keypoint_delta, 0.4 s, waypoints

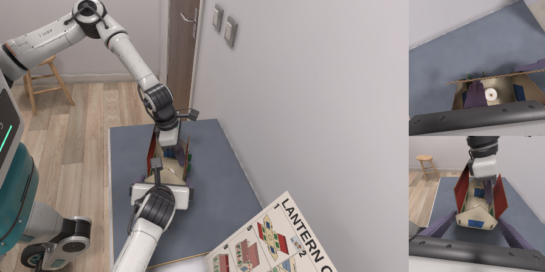R -38 598 449, 0 64 77, 100 0 0, 121. L 8 628 559, 32 95 0, 0 0 -100, 0. Camera 679, 9 67 74, 99 -13 0

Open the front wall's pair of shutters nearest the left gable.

R500503500506502499494502499 L498472483474508499475508499
